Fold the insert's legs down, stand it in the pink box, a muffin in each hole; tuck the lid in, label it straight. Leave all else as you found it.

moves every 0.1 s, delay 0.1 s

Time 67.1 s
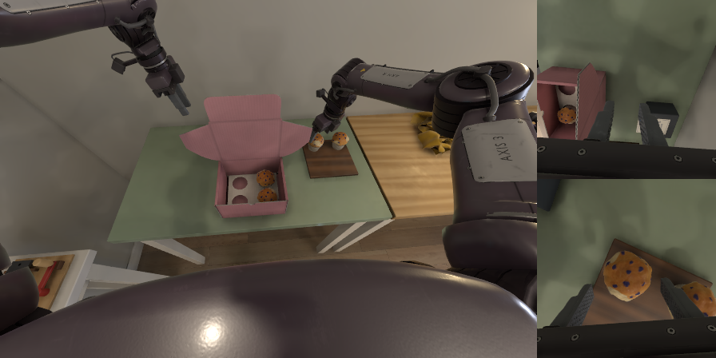C557 R552640391489598516583500556086e580545310 L435592370517599501491500600031e417515290 E494557

R500507501
R499515504
R497520504
R497520503
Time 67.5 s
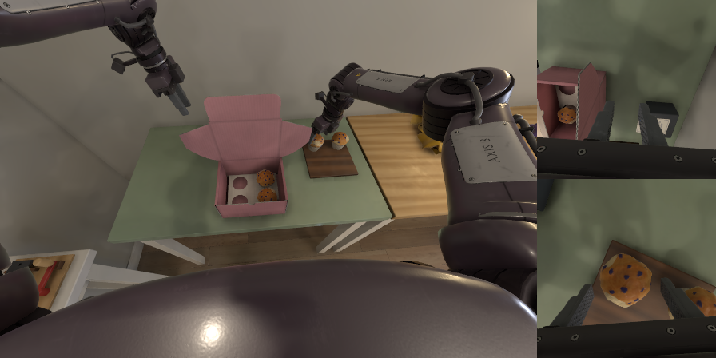C557 R552646393489598516583500556086e576549312 L435592370517599501491500600031e417515290 E494557

R498519501
R498515500
R499508499
hold
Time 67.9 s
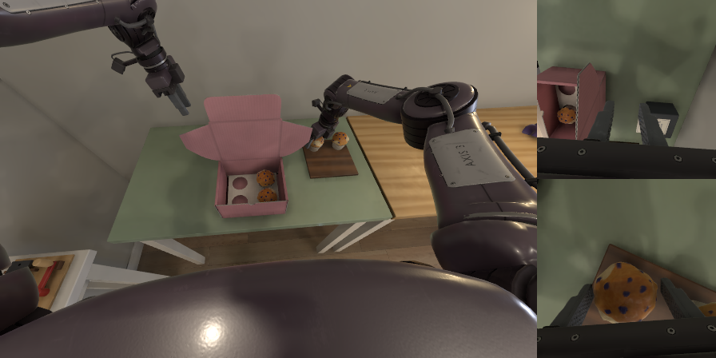C557 R551653394489598516583500556086e573554313 L435592370517599501491500600031e417515290 E494557

hold
R500498498500500500497
R500498498500500500496
hold
hold
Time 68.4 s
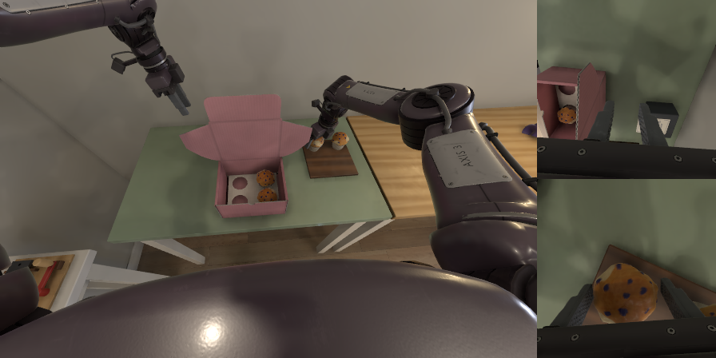C557 R551653394489598516583500556086e572555313 L435592370517599501491500600031e417515290 E494557

hold
R500499498500500500497
hold
R500500497500500500497
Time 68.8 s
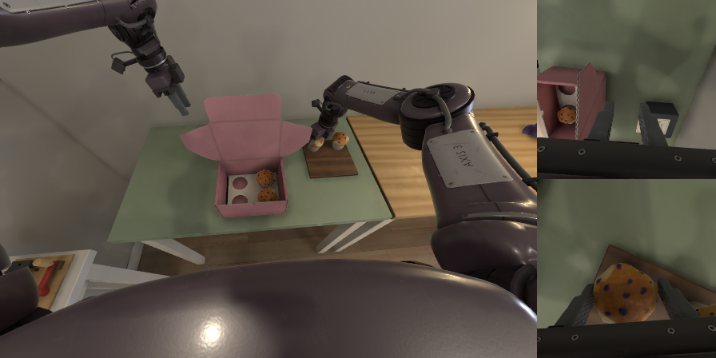C557 R551653394489598516583500556079e572555313 L435592370517599501491500600031e417515290 E494557

hold
R500499497500500500497
hold
R500498498501500500497
